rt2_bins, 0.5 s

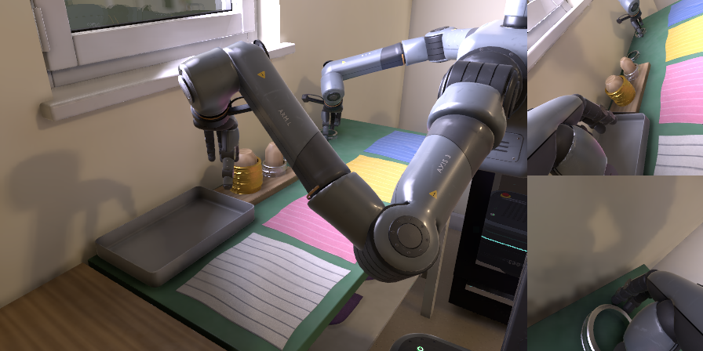R 627 -393 797, 4 -1 -100, 33 -94 2, 88, tips 17 -6 123, 28 99 125, 6 99 125, -13 40 67. L 448 392 1005, 0 -1 -100, -60 80 -1, 96, tips 17 13 122, 29 -106 123, 6 -107 125, -18 -107 121. Base. Camera -34 967 1344, 52 -74 -43, -83 -56 -3

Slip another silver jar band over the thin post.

0 128 128 128 128 128 128 118 128 143 128 127 114 128 128 114 128 128 128 128 128 128 128 128 128 128 0 128 128 128 128 128 128 128 128 128 128 128 128 128 128 128
